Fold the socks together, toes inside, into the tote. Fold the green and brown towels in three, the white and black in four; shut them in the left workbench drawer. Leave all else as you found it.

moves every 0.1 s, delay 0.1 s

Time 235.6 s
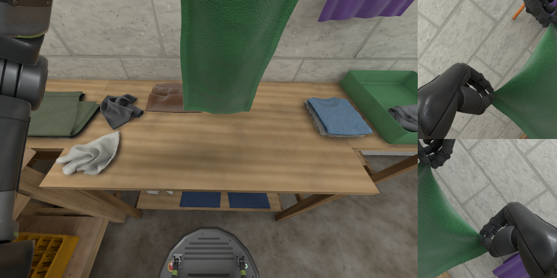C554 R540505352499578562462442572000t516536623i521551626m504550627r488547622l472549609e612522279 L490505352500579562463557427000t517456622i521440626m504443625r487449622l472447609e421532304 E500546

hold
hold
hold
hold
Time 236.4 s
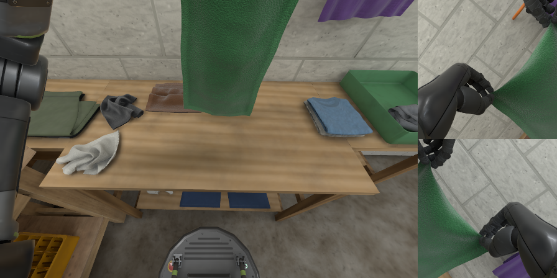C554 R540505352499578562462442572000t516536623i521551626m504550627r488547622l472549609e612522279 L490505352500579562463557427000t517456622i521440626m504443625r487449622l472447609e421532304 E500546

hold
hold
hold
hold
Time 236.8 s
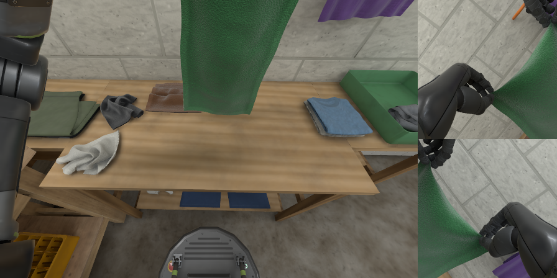C554 R540505352499578562462442572000t516536623i521551626m504550627r488547622l472549609e612522279 L490505352500579562463557427000t517456622i521440626m504443625r487449622l472447609e421532304 E500546

hold
hold
hold
hold
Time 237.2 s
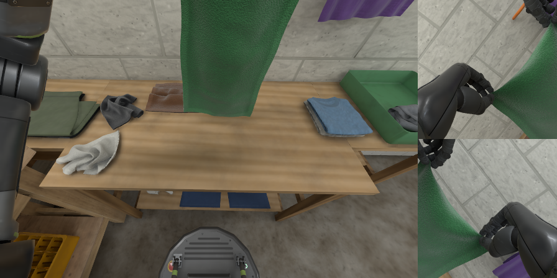C554 R540505352499578562462442572000t516536623i521551626m504550627r488547622l472549609e612522279 L490505352500579562463557427000t517456622i521440626m504443625r487449622l472447609e421532304 E500546

hold
hold
hold
hold
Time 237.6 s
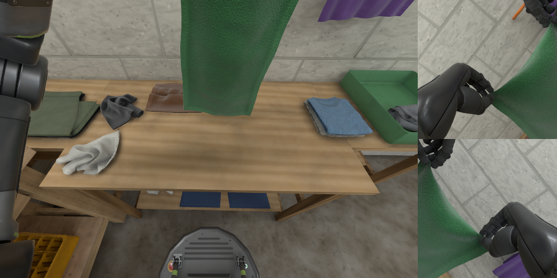C554 R540505352499578562462442572000t516536623i521551626m504550627r488547622l472549609e612522279 L490505352500579562463557427000t517456622i521440626m504443625r487449622l472447609e421532304 E500546

hold
hold
hold
hold
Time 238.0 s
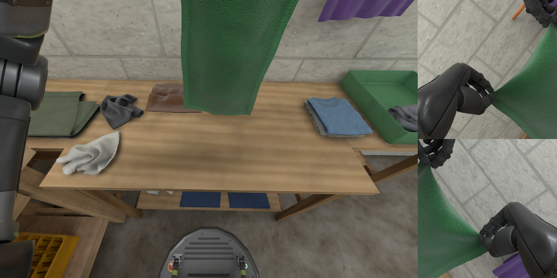C554 R540505352499578562462442572000t516536623i521551626m504550627r488547622l472549609e612522279 L490505352500579562463557427000t517456622i521440626m504443625r487449622l472447609e421532304 E500546

hold
hold
hold
hold
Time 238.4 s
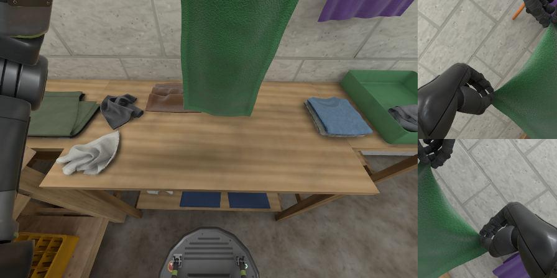C554 R540505352499578562462442572000t516536623i521551626m504550627r488547622l472549609e612522279 L490505352500579562463557427000t517456622i521440626m504443625r487449622l472447609e421532304 E500546

hold
hold
hold
hold
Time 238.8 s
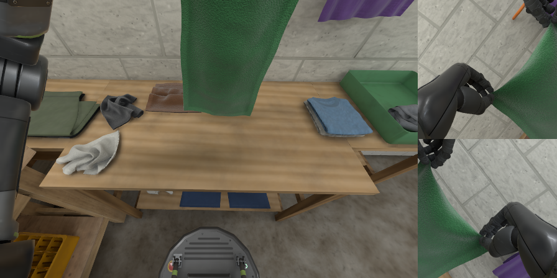C554 R540505352499578562462442572000t516536623i521551626m504550627r488547622l472549609e612522279 L490505352500579562463557427000t517456622i521440626m504443625r487449622l472447609e421532304 E500546

hold
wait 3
R503499509 L502500509
R506500521 L506501521
R511502534499500500500 L510504533499500500500
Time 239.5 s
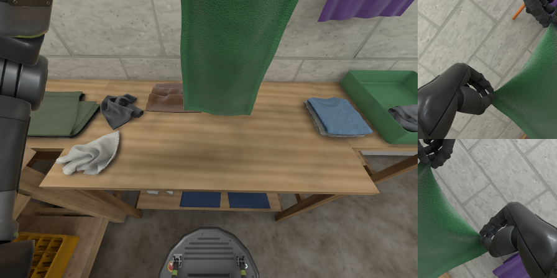C554 R540505353499578562462442572000t516536623i521551626m504550627r488547622l472549609e612522279 L490505353500579562463557427000t517456622i521440626m504443625r487449622l472447609e421532304 E500546

R513503539499500500500 L513506539
R514505539499500500500 L513508539
R512507534 L512509534500501500500
R511509529499500500500 L510511529
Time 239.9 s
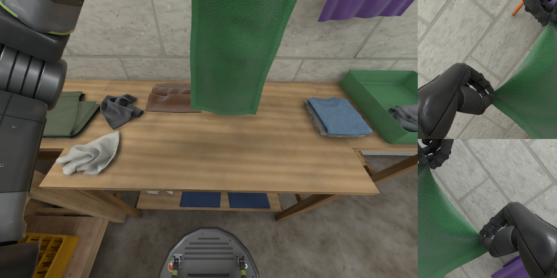C554 R545506367499579561462443573000t516536623i521551626m504550627r488547622l472549609e609524282 L495507367499580560463556426000t517456622i521440626m504443625r487449622l472447609e427533305 E500546

R509511525 L509512524500500500500
R507513520 L508514520
R506514516500501500500 L506515516499500500500
R505514511499501500500 L504517510
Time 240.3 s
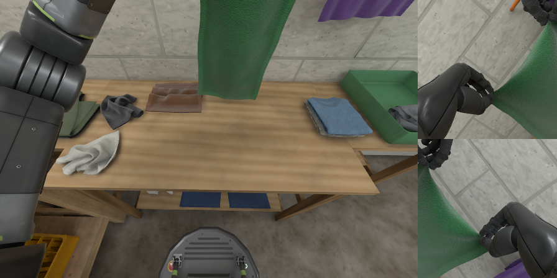C554 R549511378499580560462444574000t516536623i521550626m504550627r488547622l472549609e607527285 L499512378499580560463555425000t517456622i521440626m504443625r487449622l472447609e432535307 E500546

R503515506 L502516505
R500518500498500499500 L500519500499500499500e495510501
R499520495 L499521496498500499500
R498524490497500500500 L499525490497500500500
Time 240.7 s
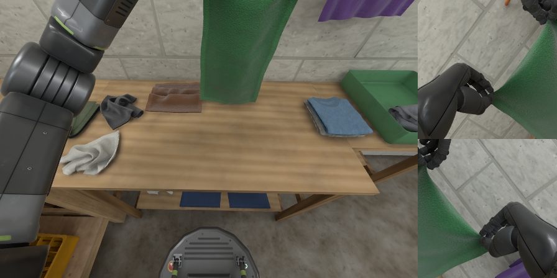C554 R551518381500581558463446575000t516536623i521550626m504550627r488547622l472549609e608530285 L500520381499581559462554425000t517456622i521440626m504443625r487449622l472447609e433539307 E500546

R499527486497500500500 L499528486497500500500
R500528484496500500500 L499528484497500500500
R499527483496500500500 L499527483496500500500
R499524482495500500500 L499524482495500500500
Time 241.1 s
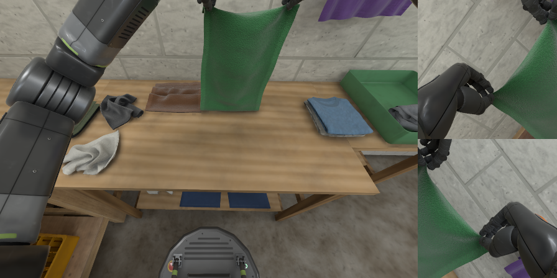C554 R551528377500583555462449577000t516536623i521550626m504550627r488547622l472549609e612534283 L500530376500583555463551423000t517456622i521440626m504444625r487449622l472447609e429545307 E500546

R499523481494500500500 L498523481494500500500
R499521480494500500500 L498521480493500500500
R499521479493500500500 L499521479493500500500
R499520478493500500500 L499520478493500500500
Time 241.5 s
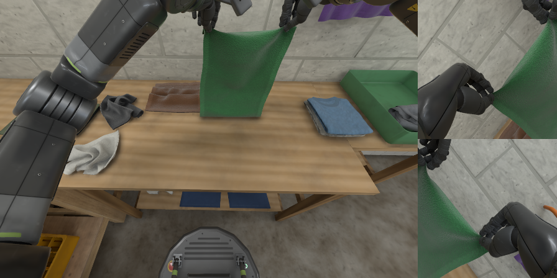C554 R551538370500587549463454581000t516536623i521550626m504550627r488547622l472549609e616537280 L500540370500587549462546419000t517456622i521440626m504444625r487449622l472447609e427551307 E500546

R499519477493500500500 L499520476493500500500
R499519476493499500500 L499519476493500500500
R499519475493499499500 L499519475494500500500e495508498
R499519475493500499500 L499519475494500500500e495508498
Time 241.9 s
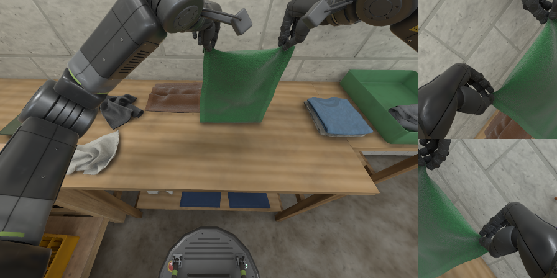C554 R551546361500591542463461584000t516535623i521550626m504550627r488547622l472549609e619539276 L500548361500591541462538416000t517456622i521440626m504444625r487449622l472447609e425555307 E500546

R499519475494500500500 L499519475493500500500e496508498
R499519476494500500500 L499519476493500500500
R499519476493500500500 L499519477493500500500
R499519476493500500500 L499520477493500500500
